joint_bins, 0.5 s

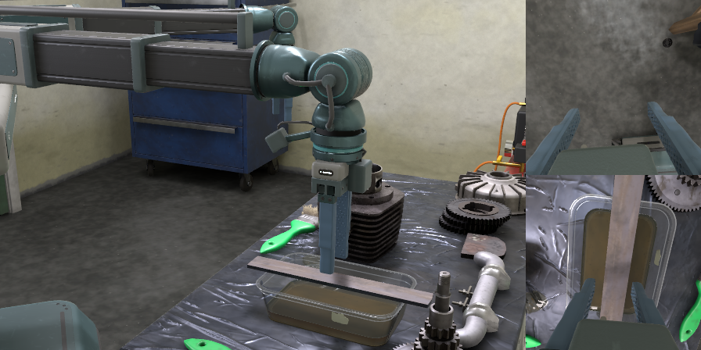R joints 45 172 149 0 -90 0, 564 -677 87, -1 0 -100, -70 -72 1, 43. L joints 0 155 187 0 -90 0, 793 169 88, 0 0 -100, 0 -100 0, 80. Torso joints 457. Camera 229 -1404 455, 29 91 -31, 95 -31 -1

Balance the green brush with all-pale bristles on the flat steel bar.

107 103 103 128 128 81 136 128 128 128 128 128 128 255 128
